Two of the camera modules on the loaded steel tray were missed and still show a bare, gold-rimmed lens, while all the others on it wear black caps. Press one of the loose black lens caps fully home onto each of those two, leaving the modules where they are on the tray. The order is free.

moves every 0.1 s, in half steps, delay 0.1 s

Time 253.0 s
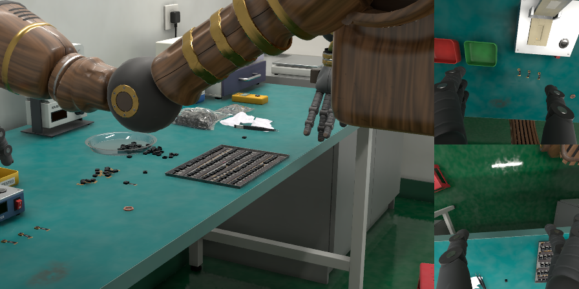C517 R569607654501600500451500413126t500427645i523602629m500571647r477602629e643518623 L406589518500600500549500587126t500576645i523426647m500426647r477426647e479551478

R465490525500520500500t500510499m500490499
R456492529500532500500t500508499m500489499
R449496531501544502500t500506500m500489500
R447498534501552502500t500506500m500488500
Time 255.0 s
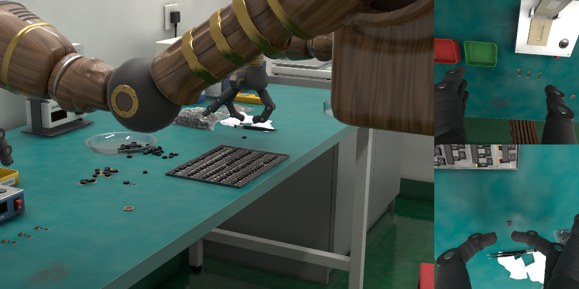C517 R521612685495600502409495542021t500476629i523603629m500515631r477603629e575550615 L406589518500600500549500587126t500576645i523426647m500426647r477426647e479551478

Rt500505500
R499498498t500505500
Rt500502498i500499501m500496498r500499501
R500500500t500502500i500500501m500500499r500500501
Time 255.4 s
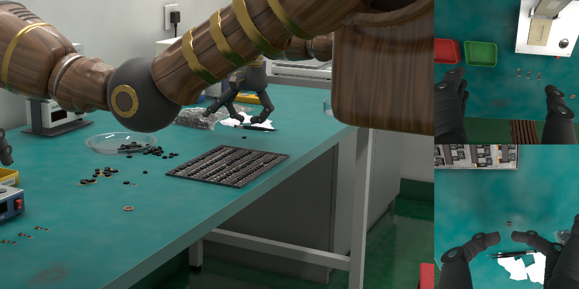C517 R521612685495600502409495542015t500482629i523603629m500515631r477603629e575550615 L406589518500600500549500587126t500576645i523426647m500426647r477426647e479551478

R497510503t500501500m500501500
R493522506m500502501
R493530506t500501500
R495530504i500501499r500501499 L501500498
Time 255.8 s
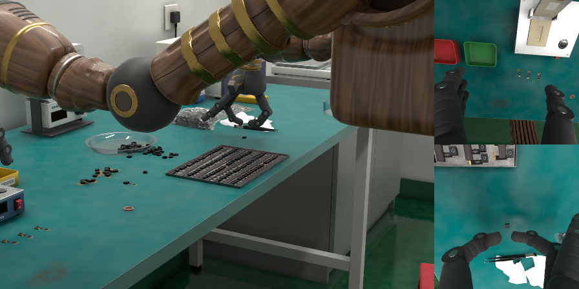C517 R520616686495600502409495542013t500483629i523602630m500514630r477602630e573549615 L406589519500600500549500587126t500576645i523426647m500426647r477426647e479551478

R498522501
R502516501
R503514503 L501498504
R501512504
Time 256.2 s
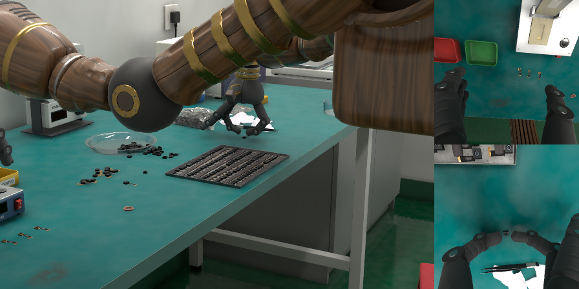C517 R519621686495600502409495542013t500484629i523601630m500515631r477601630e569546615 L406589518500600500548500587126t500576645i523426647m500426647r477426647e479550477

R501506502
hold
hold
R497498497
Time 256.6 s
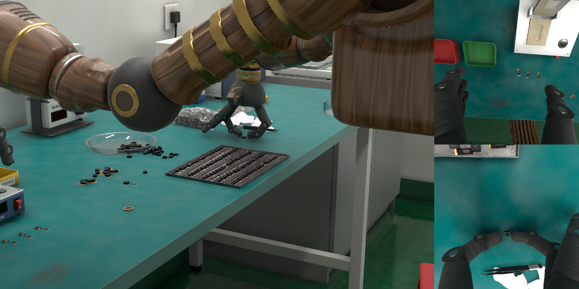C517 R520622687495600502409495542013t500484629i523601630m500515631r477601630e568545615 L407589519500600500549500587126t500576645i523426647m500426647r477426647e479550478

R496500499500500500500 L499502496
R496500499 L498502501
L500498500
hold
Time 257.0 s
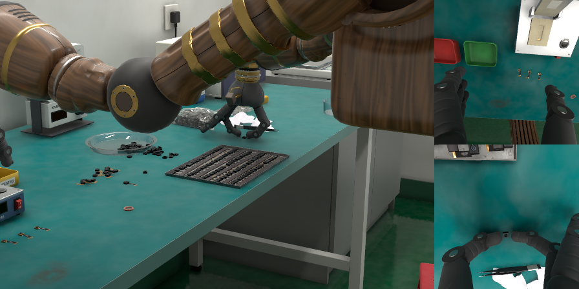C517 R519622686495600502409495542013t500484629i523601630m500515631r477601630e568545615 L406589518500600500548500587126t500576645i523426647m500426647r477426647e479551478

hold
R502498501
R504498501
hold
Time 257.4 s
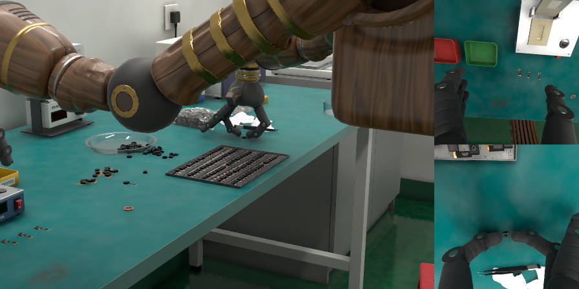C517 R520622687495600502409495542013t500484629i523601630m500515631r477601630e568545615 L406589518500600500548500587126t500576645i523426647m500426647r477426647e479551477

hold
hold
hold
R500500500
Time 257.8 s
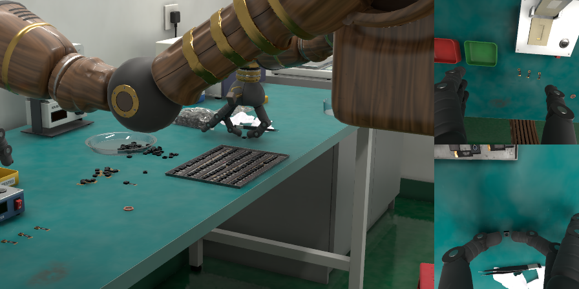C517 R520622687495600502409495542013t500484629i523601630m500515631r477601630e568546615 L406589518500600500548500587126t500576645i523426647m500426647r477426647e479550478

R500502500
R500502500
hold
hold
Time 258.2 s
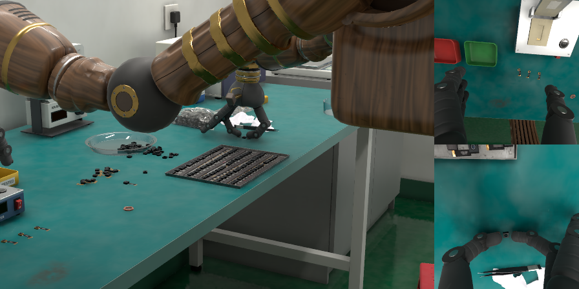C517 R520623687495600502409495542013t500484629i523601630m500515631r477601630e568545615 L406589518500600500549500587126t500576645i523426647m500426647r477426647e479551478

R500498500t500504500m500496500
Rt500505500m500495500
Rm500495500
R504498499t500504500m500495500
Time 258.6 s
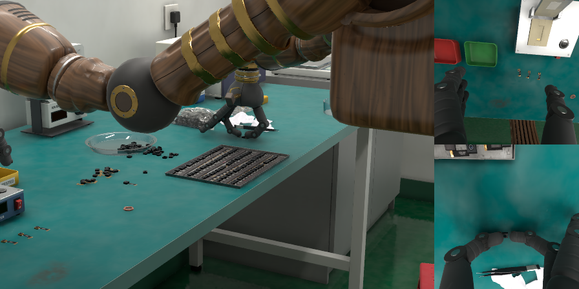C517 R519623687495600502409495542007t500487629i523601630m500511631r477601630e567545615 L406589518500600500548500587126t500576645i523426647m500426647r477426647e479551478

R506498498t500504500m500495500
R504498499t500499500m500499500 L503496497
R497500497t500501498i500500499m500497497r500500499 L499498496
R493500498i500498502r500498502
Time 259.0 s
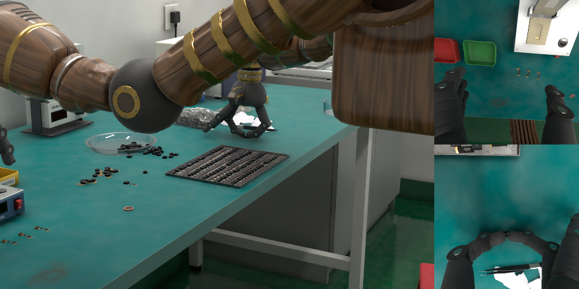C517 R521622687495600502409495542003t500488630i523601630m500509631r477601630e569545615 L407589518500600500549500587126t500576645i523426647m500426647r477426647e479551478

Rt500503498i500497503m500496498r500497503 L498500499
Ri500498502r500498502 L498498501
R501500502
R500500500i500498501r500498501 L501500502
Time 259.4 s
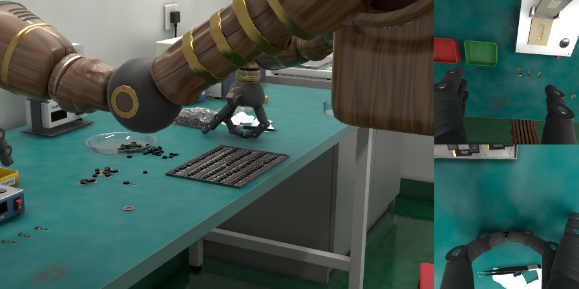C517 R520623687495600502409495542003t500488629i523598633m500509631r477598633e568545615 L406589518500600500548500587126t500576645i523426647m500426647r477426647e479551477

L500500500
Ri500501499r500501499
Ri500501499r500501499
Rt500502499i500501499r500501499
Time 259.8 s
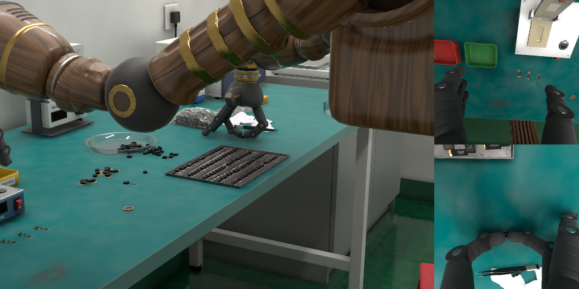C517 R519623687495600502409495542003t500488629i523593637m500509631r477593637e567544616 L405589518500600500549500587126t500576645i523426647m500426647r477426647e479550478

Ri500501499r500501499 L506496498
Ri500501499r500501499 L504498501
Ri500501499r500501499 L501500504
L497500505
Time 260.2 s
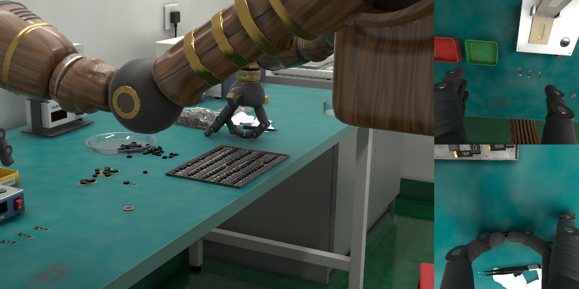C517 R520622687495600502409495542003t500488629i523590639m500509631r477590639e568545615 L407589517500600500548500587126t500576645i523426647m500426647r477426647e480551477

L499500502
Ri500501499r500501499 L501500502
Ri500501499r500501499
R504502499i500501499r500501499
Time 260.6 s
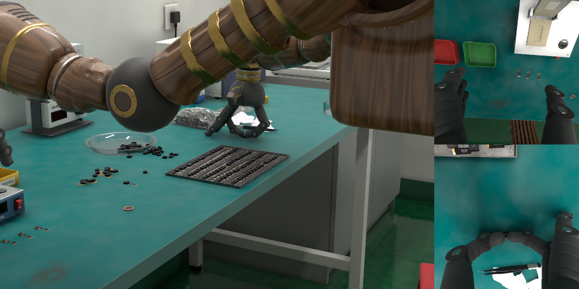C517 R520622687495600502409494542003t500488629i523588640m500509631r477588640e569546615 L406590519500600500549500587126t500576645i523426647m500426647r477426647e479550478

R497502497 L501498496
R493502496i500501499r500501499 L499502496
hold
R496504495 L499498498
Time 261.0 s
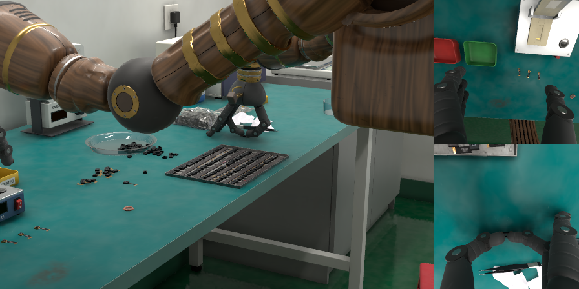C517 R520622687494600503410494542003t500488629i523585642m500509631r477585642e569545615 L406589518500600500548500587126t500576645i523426647m500426647r477426647e479551478

L500498500
hold
R500502494i500501499r500501499
R501496496 L501500502
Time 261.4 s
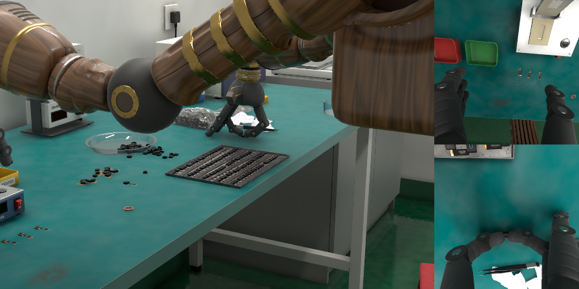C517 R519622687494600503410493542003t500488629i523584643m500509631r477584643e568545615 L406589517500600500548500588126t500576645i523426647m500426647r477426647e479551477

R502488493 L499500504
R505480480i500501499r500501499
R508476462i500501499r500501499 L501498502
R511476443500502500500i500501499r500501499 L502498501
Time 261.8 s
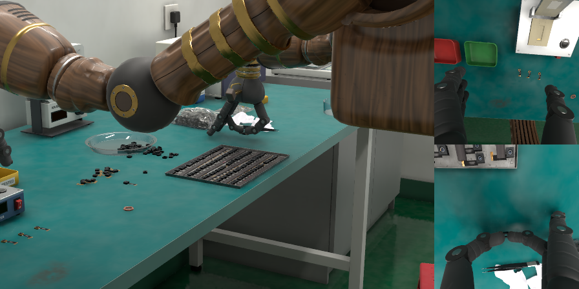C517 R520620685495600502409495542003t500488629i523581645m500509631r477581645e572549614 L406589518500600500549500587126t500576645i523426647m500426647r477426647e479550477

R511482430 L502498499
R509488424
R508490419498502499500
R509492416
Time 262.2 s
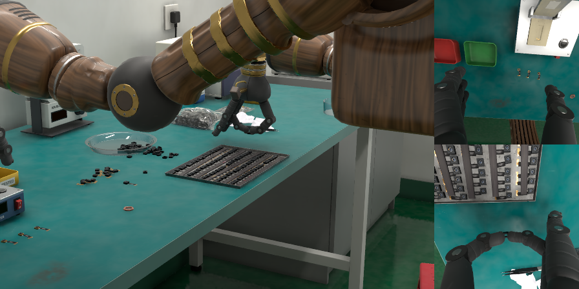C517 R522615671495600503410494543003t500488629i523577647m500509631r477577647e586561609 L406589518500600500549500587126t500576645i523426647m500426647r477426647e479550478

R509494416498502501500
R509496416498504501500
R509498416
R510502418498502499500
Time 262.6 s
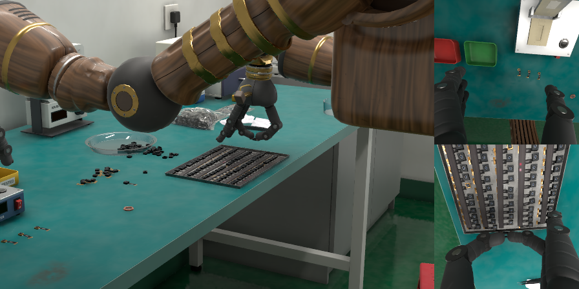C517 R525614650496600503411495545003t500488629i523577647m500509631r477577647e597569602 L406589518500600500549500587126t500576645i523426647m500426647r477426647e479550478

R510504420
R509506429498502501500
R507508444
R505512461
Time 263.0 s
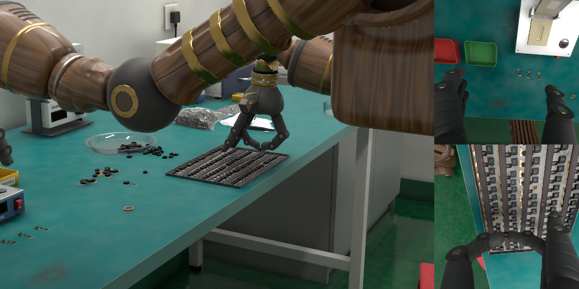C517 R527615634496600502411495546003t500488629i523577647m500509631r477577647e603575594 L406589518500600500549500587126t500576645i523426647m500426647r477426647e479550478

R504514476
R501510489
hold
hold
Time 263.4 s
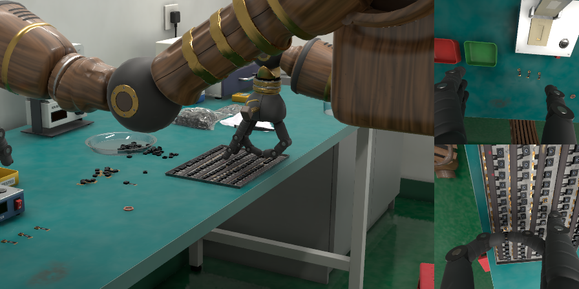C517 R527618628496600502412495546003t500488629i523577647m500509631r477577647e605577590 L406589518500600500549500587126t500576645i523426647m500426647r477426647e479551478

hold
hold
hold
R498500501
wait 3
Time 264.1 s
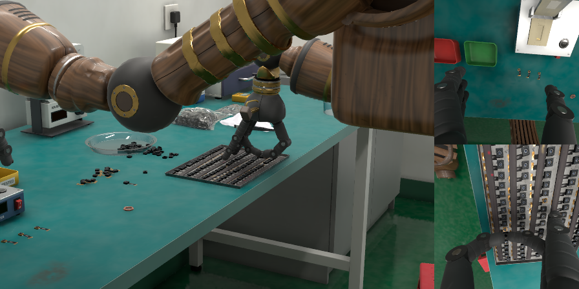C517 R527618628496600502412495546003t500488629i523577647m500509631r477577647e605577590 L406589518500600500549500587126t500576645i523426647m500426647r477426647e479551478

Ri500501499r500501499
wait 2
Ri500501499r500501499
Ri500501499r500501499
hold
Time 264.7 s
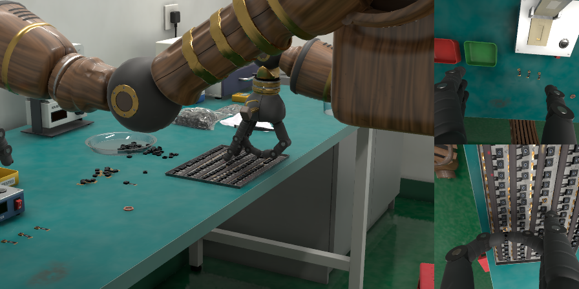C517 R527618628496600502412495546003t500488629i523572649m500509631r477572649e605577590 L406589518500600500549500587126t500576645i523426647m500426647r477426647e479550478

Ri500501499r500501499
Ri500501500r500501500
hold
hold
R502488499
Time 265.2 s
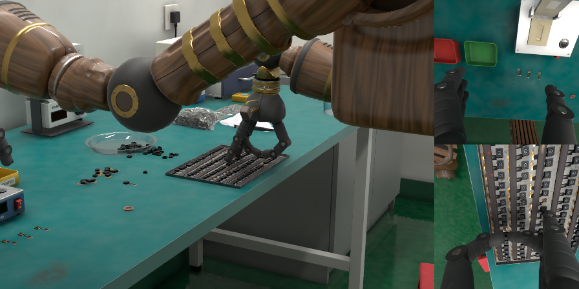C517 R527618628496600502412495546003t500488629i523570650m500509631r477570650e605577590 L406589518500600500549500587126t500576645i523426647m500426647r477426647e479550478

R504478501
R502484501
R500494500
hold
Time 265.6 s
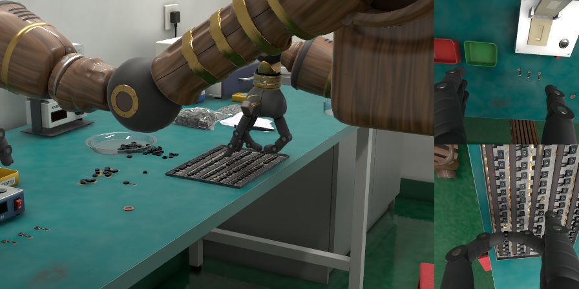C517 R528615629496600502412495546003t500488629i523571650m500509631r477571650e605576591 L406589518500600500549500587126t500576645i523426647m500426647r477426647e479550478

hold
Ri500501499r500501499
hold
hold
Ri500503499r500503499
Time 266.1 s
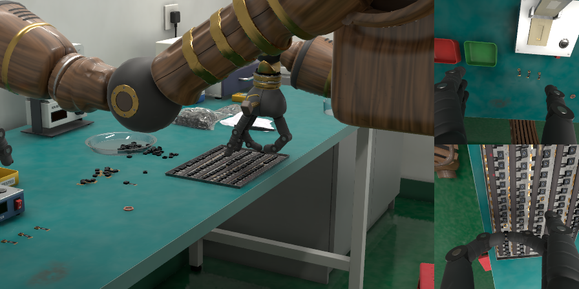C517 R528615629496600502412495546003t500488629i523571649m500509631r477571649e605576591 L406589518500600500549500587126t500576645i523426647m500426647r477426647e479551478

Ri500503499r500503499
Ri500503499r500503499
Ri500502499r500502499
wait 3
Ri500501499r500501499
Ri500503499r500503499
hold
Ri500503499r500503499
hold
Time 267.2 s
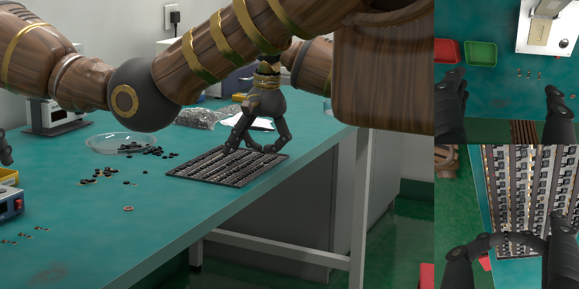C517 R528615629496600502412495546003t500488629i523578646m500509631r477578646e605576591 L406589518500600500549500587126t500576645i523426647m500426647r477426647e479551478

Ri500501499r500501499
hold
hold
Ri500501499r500501499
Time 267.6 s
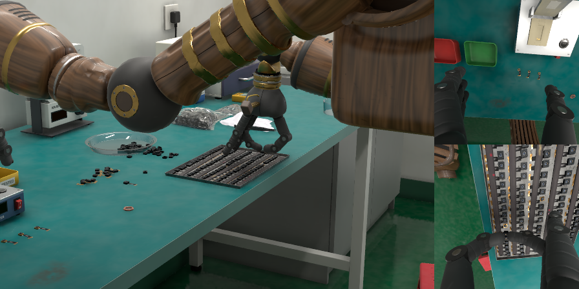C517 R528615629496600502412495546003t500488629i523576647m500509631r477576647e605576591 L406589518500600500549500587126t500576645i523426647m500426647r477426647e479551478

Ri500501499r500501499
Ri500501499r500501499
Ri500501499r500501499
Ri500501499r500501499
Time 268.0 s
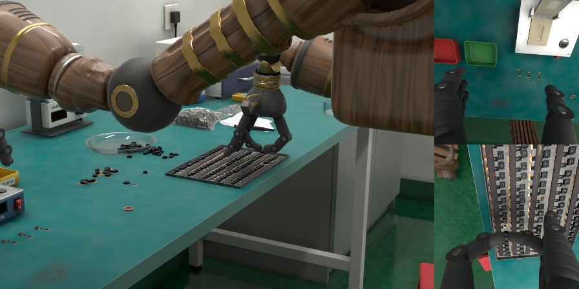C517 R528615629496600502412495546003t500488629i523571650m500509631r477571650e605576591 L406589518500600500549500587126t500576645i523426647m500426647r477426647e479551478

Ri500501499r500501499
Ri500501500r500501500
Ri500501500r500501500
hold
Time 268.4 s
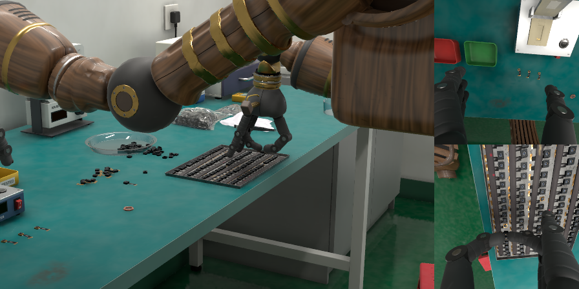C517 R528615629496600502412495546003t500488629i523567651m500509631r477567651e605576591 L406589518500600500549500587126t500576645i523426647m500426647r477426647e479551478

hold
Ri500501500r500501500
hold
hold
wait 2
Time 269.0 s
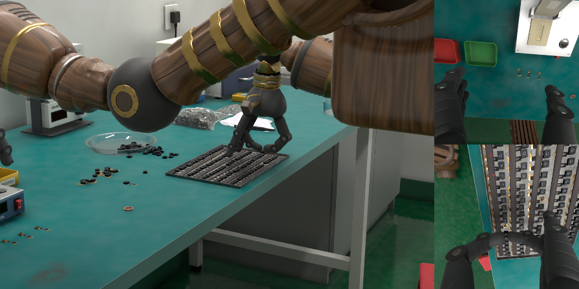C517 R528615629496600502412495546003t500488629i523569650m500509631r477569650e605576591 L406589518500600500549500587126t500576645i523426647m500426647r477426647e479551478

Ri500501499r500501499
hold
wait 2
Ri500505498r500505498
hold
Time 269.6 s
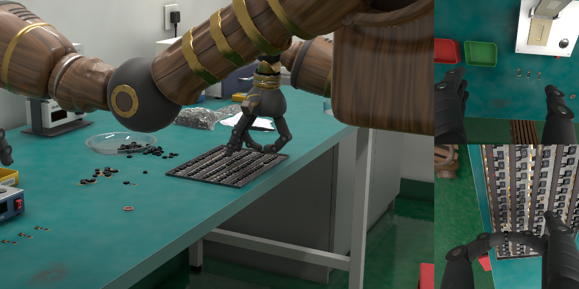C517 R528615629496600502412495546003t500488629i523570650m500509631r477570650e605576591 L406589518500600500549500587126t500576645i523426647m500426647r477426647e479551478

Ri500505498r500505498
Ri500505498r500505498
Ri500505498r500505498
hold
hold
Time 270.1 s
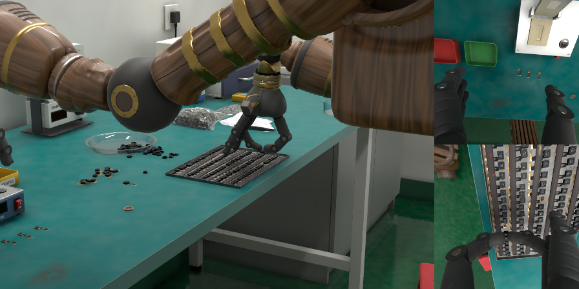C517 R528615629496600502412495546003t500488629i523576647m500509631r477576647e605576591 L406589518500600500549500587126t500576645i523426647m500426647r477426647e479551478

Ri500502499r500502499
hold
hold
Ri500502499r500502499
hold
hold
Ri500502499r500502499
hold
hold
Ri500502499r500502499
hold
hold
Ri500502499r500502499
hold
hold
Ri500502499r500502499
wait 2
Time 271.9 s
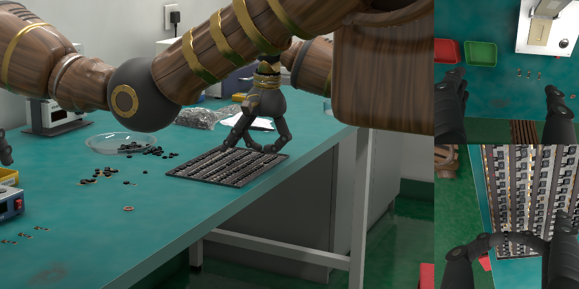C517 R528615629496600502412495546003t500488629i523586642m500509631r477586642e605576591 L406589518500600500549500587126t500576645i523426647m500426647r477426647e479551478

Ri500502499r500502499
hold
hold
Ri500502499r500502499
hold
Ri500502499r500502499
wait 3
Ri500502499r500502499
hold
hold
Ri500502499r500502499
Ri500502499r500502499
hold
Ri500502499r500502499
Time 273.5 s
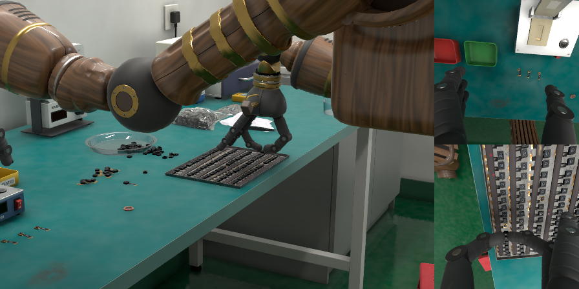C517 R528615629496600502412495546003t500488629i523590639m500509631r477590639e605576591 L406589518500600500549500587126t500576645i523426647m500426647r477426647e479551478

hold
hold
R500506500500502500500i500503497r500503497
R500512500500504500500i500503497r500503497
R500514500i500505496r500505496
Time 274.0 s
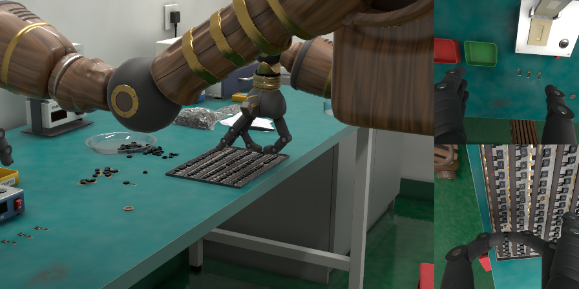C517 R528616629496600502412495547003t500488629i523592637m500509631r477592637e605577591 L406589518500600500549500587126t500576645i523426647m500426647r477426647e479551478

R500512500i500508494r500508494
Ri500508493r500508493
Ri500506495r500506495
hold
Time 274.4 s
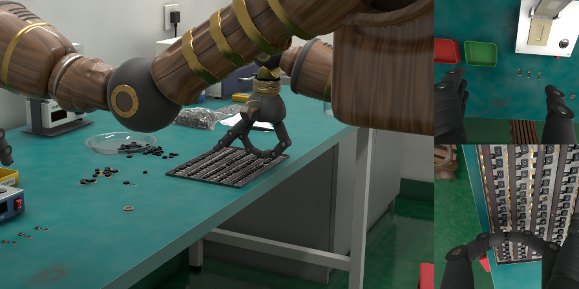C517 R527618629496600502412495548003t500488629i523600631m500509631r477600631e605577590 L406589518500600500549500587126t500576645i523426647m500426647r477426647e479551478

hold
R502508499
R502514499
R502514499
